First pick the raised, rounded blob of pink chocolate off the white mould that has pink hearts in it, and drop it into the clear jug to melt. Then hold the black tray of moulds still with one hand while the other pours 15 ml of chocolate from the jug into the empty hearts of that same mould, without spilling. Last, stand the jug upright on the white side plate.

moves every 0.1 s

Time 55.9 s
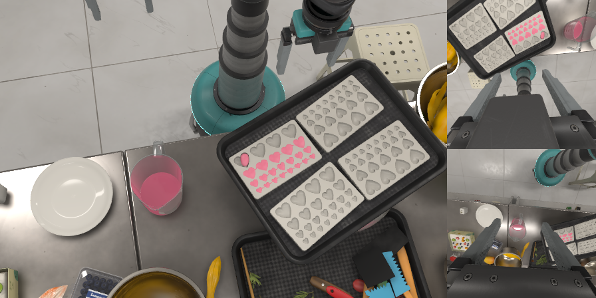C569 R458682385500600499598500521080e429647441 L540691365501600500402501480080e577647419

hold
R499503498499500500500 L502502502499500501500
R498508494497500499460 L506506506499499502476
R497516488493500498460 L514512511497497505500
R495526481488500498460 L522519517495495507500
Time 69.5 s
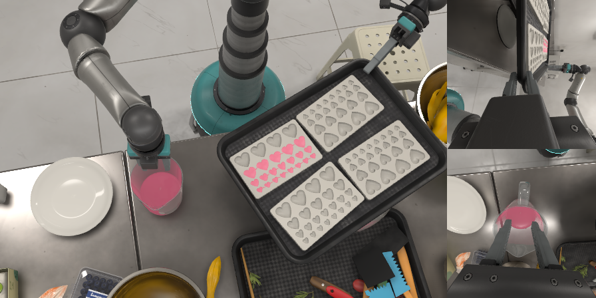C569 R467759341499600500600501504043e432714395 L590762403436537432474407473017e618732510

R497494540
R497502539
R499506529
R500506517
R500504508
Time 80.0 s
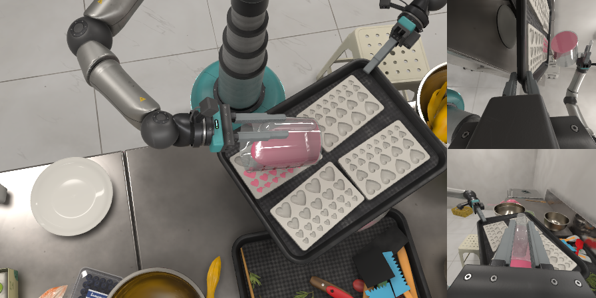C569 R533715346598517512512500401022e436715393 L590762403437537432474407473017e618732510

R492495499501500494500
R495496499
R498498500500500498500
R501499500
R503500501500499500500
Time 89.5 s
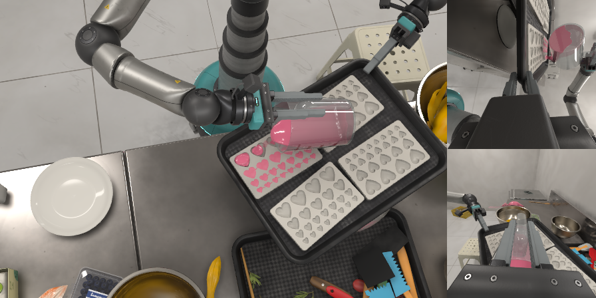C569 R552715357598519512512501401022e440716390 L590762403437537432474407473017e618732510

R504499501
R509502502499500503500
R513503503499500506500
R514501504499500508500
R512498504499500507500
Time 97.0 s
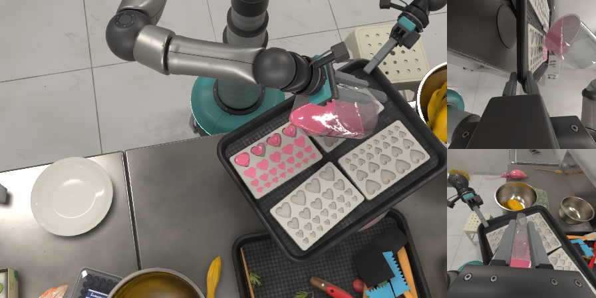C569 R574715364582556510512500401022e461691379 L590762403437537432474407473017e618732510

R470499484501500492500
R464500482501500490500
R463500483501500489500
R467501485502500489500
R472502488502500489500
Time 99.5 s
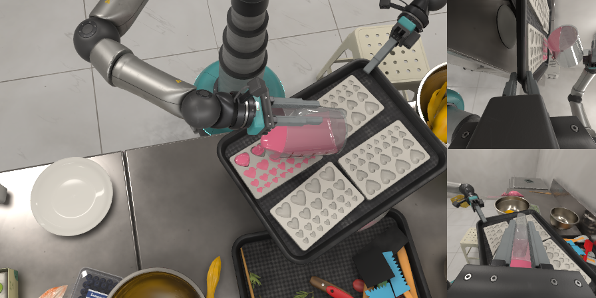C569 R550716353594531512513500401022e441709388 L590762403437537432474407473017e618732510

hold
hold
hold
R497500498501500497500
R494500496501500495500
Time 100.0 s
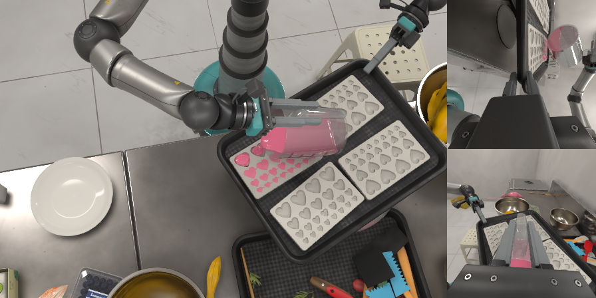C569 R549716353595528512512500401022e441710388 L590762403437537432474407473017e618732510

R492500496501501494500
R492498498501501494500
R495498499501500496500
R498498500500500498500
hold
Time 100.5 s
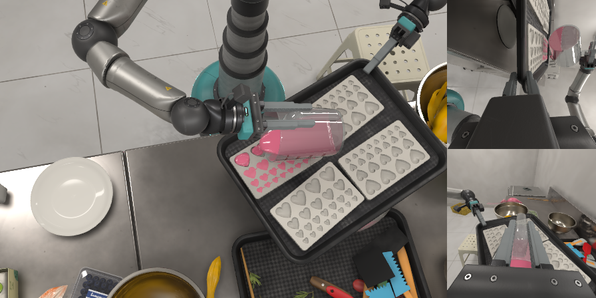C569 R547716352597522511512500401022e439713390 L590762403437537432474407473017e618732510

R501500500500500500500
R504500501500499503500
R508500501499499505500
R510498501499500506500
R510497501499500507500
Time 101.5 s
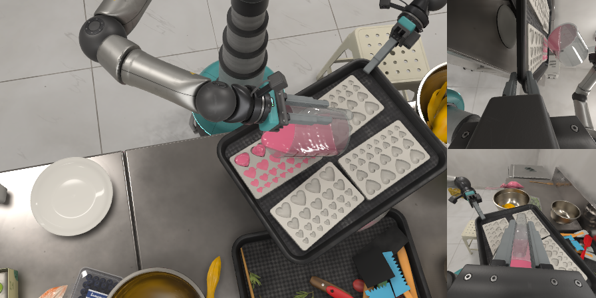C569 R554715353590542511512500401022e446703384 L590762403437537432474407473017e618732510

R508498501499500508500
R508498501499500508500
R507499501499500507500
R506500500499500505500
R505499501499500505500
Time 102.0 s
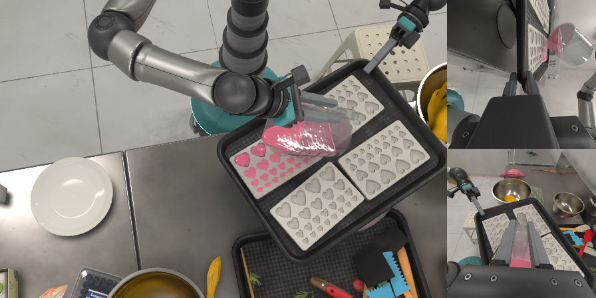C569 R558715353583554510512500401022e452696382 L590762403437537432474407473017e618732510

R504500501500500505500
R504499500499500504500
hold
R500499500500500501500
R499499500
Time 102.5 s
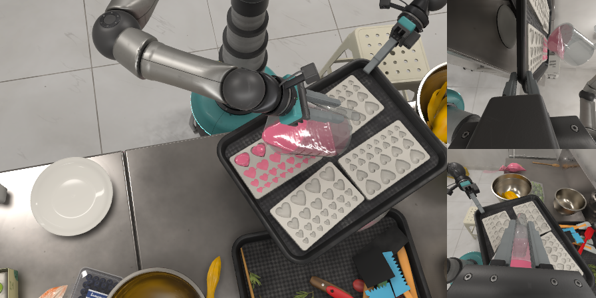C569 R559715353580559510512500401022e455694381 L590762403437537432474407473017e618732510

hold
hold
hold
hold
R500499500
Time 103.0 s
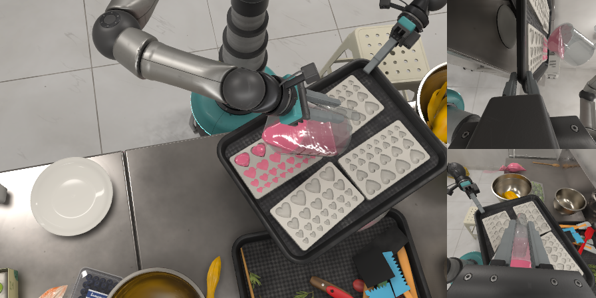C569 R559715353580559510512500401022e455693381 L590762403437537432474407473017e618732510

hold
hold
hold
hold
hold
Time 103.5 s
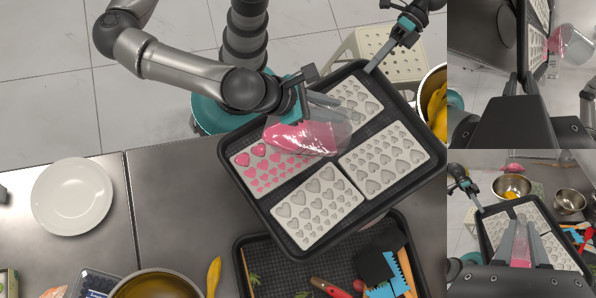C569 R560715353580559510512500401022e455693381 L590762403437537432474407473017e618732510

hold
hold
hold
hold
hold
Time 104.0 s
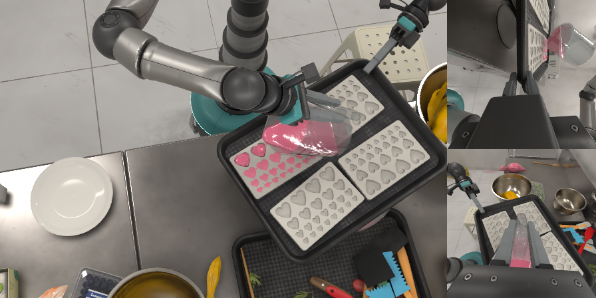C569 R560715353580559510512500401022e455693381 L590762403437537432474407473017e618732510

L500500500
hold
hold
hold
R500498500499500503500 L500500500500500500533
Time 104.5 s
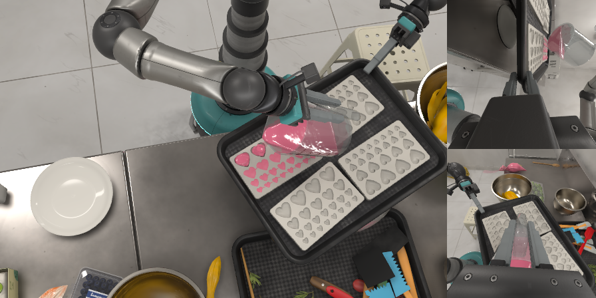C569 R560715353580559510512500401022e455693381 L590762403437538432474407473018e618732510

R501497500499500507500
R501495501498500513500 L500501501
R499494500497500518500 L501501502
R492497499496500523500 L504500505
R483503497496500526500 L508497509
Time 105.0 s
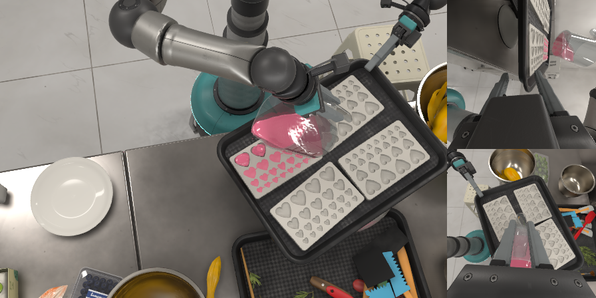C569 R557713353557582507512500401022e464682380 L592762404437538432474407473050e617732510

R471510495496500526500 L514493516
R460514493496500525500 L519490522
R452516491497500522500 L521488524
R447516490498500519500 L521489523
R444515490498500516500e480497505 L516492518
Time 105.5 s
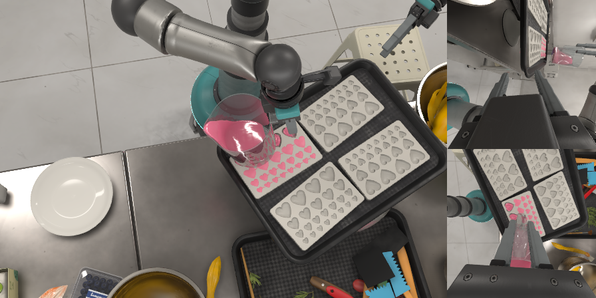C569 R534721349520598502512500401022e466675382 L602757415437538432474407473050e612729517

R442513490498500513500e475498506 L510494512
R442512491498500512500e473501507 L505497505
R443514490499500511500e474504507
R445516490499500509500e473506508
R446519491499500507500e471510509
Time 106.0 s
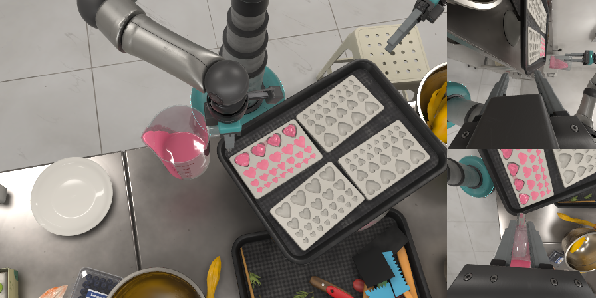C569 R503729344503600500512499401022e451677386 L604756417437538433474407473050e612729518

R448522492e471512510
R450525492
R451525491500501502500
R450526491 L500500501
R450526491
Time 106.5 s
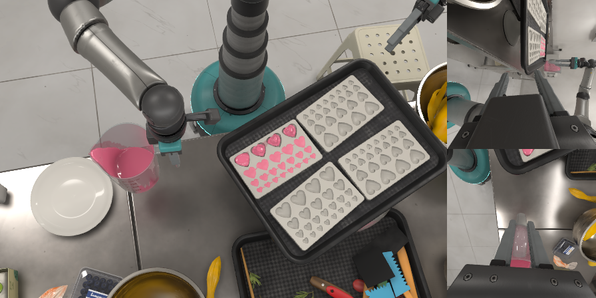C569 R479742340501600500512500401022e436685393 L604756417437538433474407473050e612729518

R450525492
R450524491
R450523491
R450522491e490507509
R451520492
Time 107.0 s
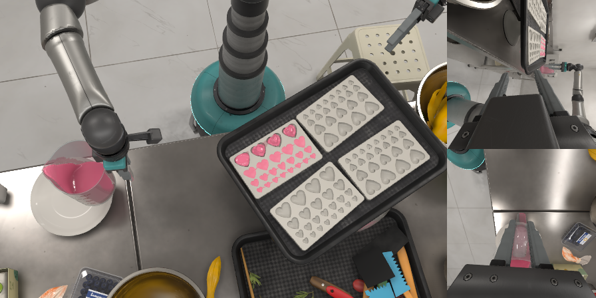C569 R449757335501600500512500401022e427692399 L604756418437538432474407473050e611729518

R459520493 L500500500
R468521495
R480520496
R490517498
R498511499
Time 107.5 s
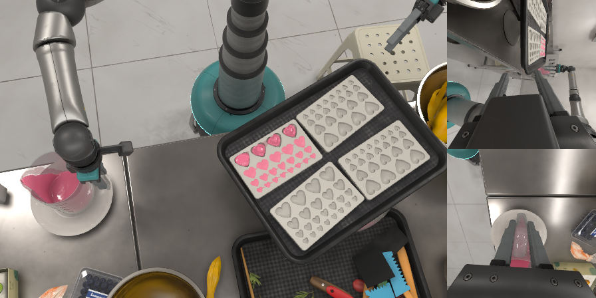C569 R436767333501600500512500401022e426697399 L604756417437538432474407473050e611729518

R500507500500500501500
hold
hold
hold
R500499500500500502500
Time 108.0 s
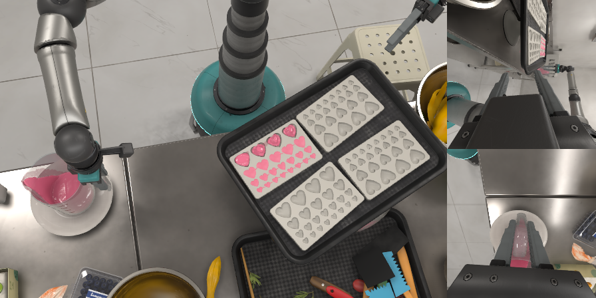C569 R436769333501600500512500401022e426697399 L604756417437538433474407473050e612729518

hold
hold
hold
hold
hold
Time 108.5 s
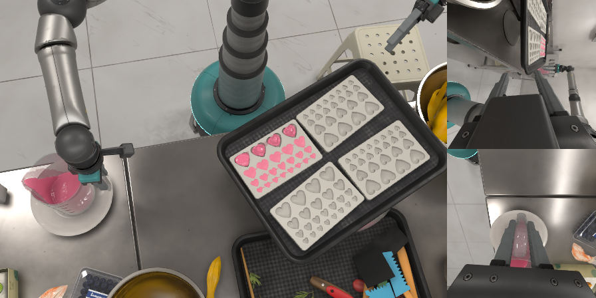C569 R436769333500600500512500401022e426697399 L604756417437538433474407473050e612729518

R500498500499500502500
hold
hold
hold
hold
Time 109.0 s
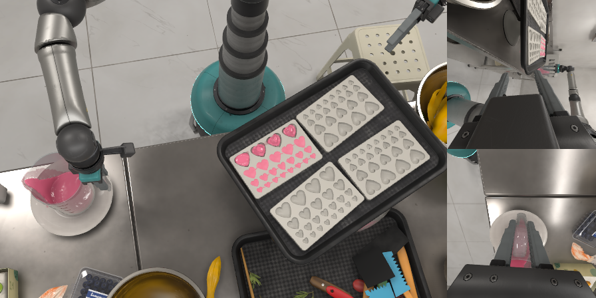C569 R436769333500600499512499401022e426697399 L604756417437538433474407473050e612729518

hold
hold
hold
hold
hold
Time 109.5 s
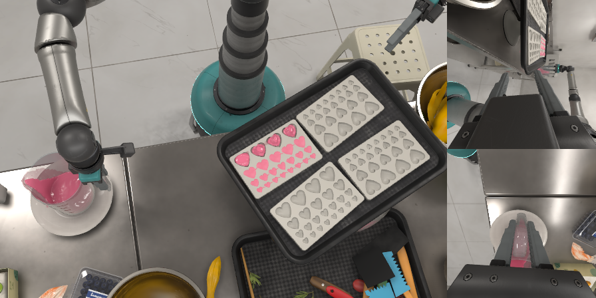C569 R436769333500600499512499401022e426697399 L604756417437538433474407473050e611729518

hold
R499501500
R499504500
R500505500
R501504500
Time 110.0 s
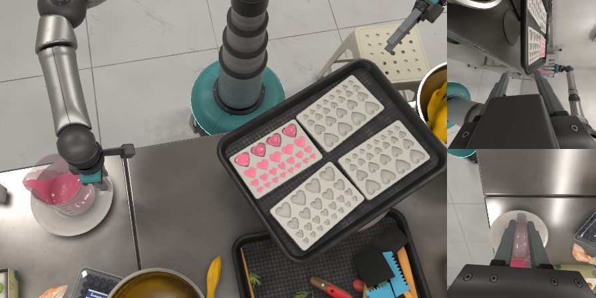C569 R436771333500600500512500401022e426698399 L604756417437538433474407473050e611729518

R500504500
R500504500
R500503500
R500502500
R500503500
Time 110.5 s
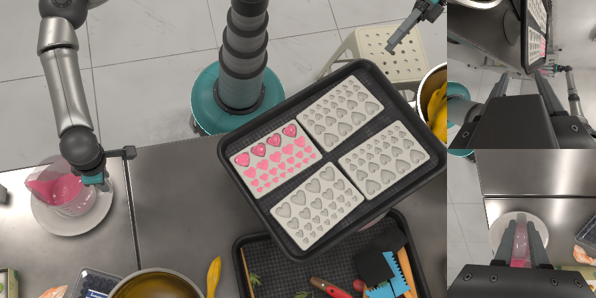C569 R436773333499600499512499401022e426699399 L604756418437538432474407473050e611729518

R500499500
hold
hold
hold
hold
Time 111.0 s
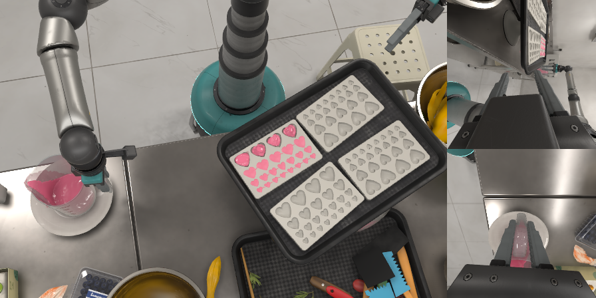C569 R436773333499600499512499401022e426699399 L604756417437538432474407473050e611729518

hold
R500499500500500501528
R499500500500500499500
hold
hold
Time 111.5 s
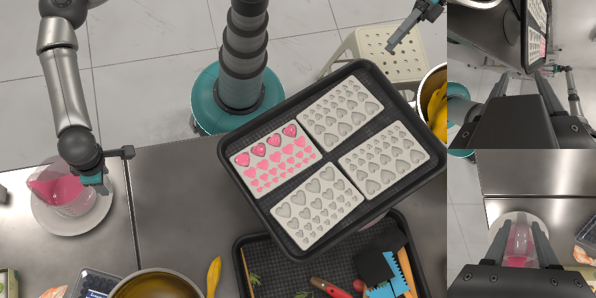C569 R436773333500600499512499401044e426699399 L604756418437538432474407473050e612729518

hold
hold
hold
hold
R500499500
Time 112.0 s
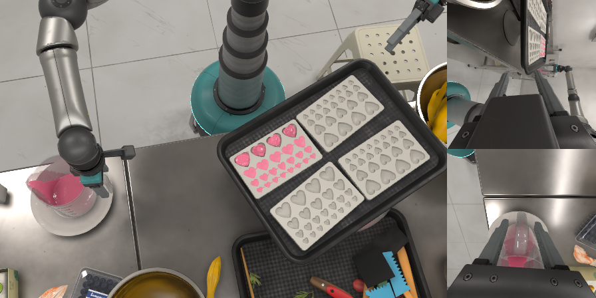C569 R436773333500600499512499401050e426699399 L604756418437538432474407473050e611729518

R500496500
R500492500
R500484500
R500474500
R500465500
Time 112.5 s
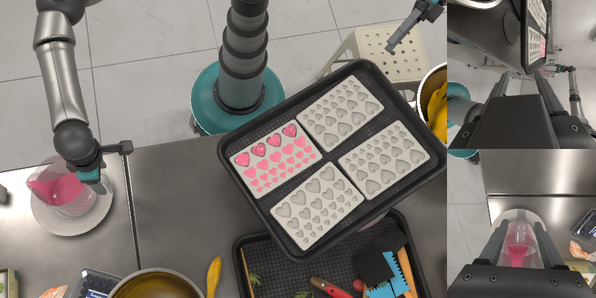C569 R436764333500600499512499401050e426697400 L604756418437538432474407473050e611729518

R500461501
R500466501
R500474500
R500485500
hold
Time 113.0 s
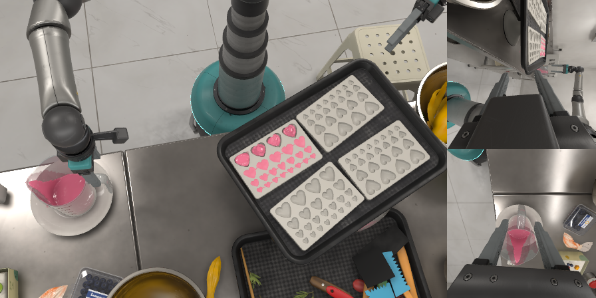C569 R436750334500600499512499401050e425692401 L604756418437538432474407473050e612729518

hold
hold
hold
hold
hold
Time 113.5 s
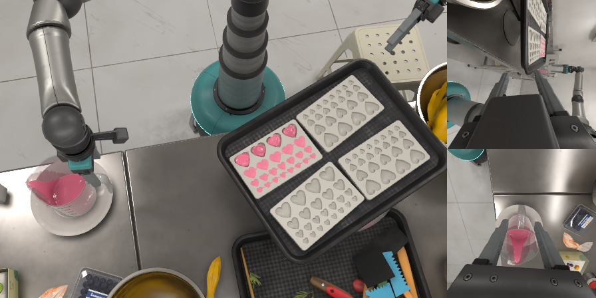C569 R436751334500600499512499401050e425692401 L604756418437538432474407473050e612729518

hold
hold
hold
hold
hold
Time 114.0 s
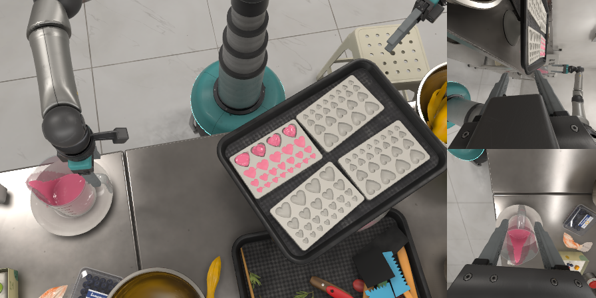C569 R436751334500600499512499401050e425692401 L604756418437538432474407473050e611729518

hold
hold
hold
hold
hold
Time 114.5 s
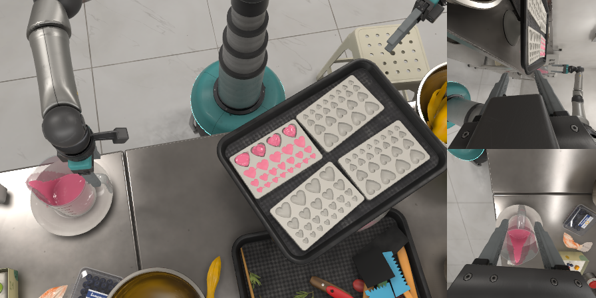C569 R436751334500600499512499401050e425692401 L604756418437538432474407473050e611729518

done
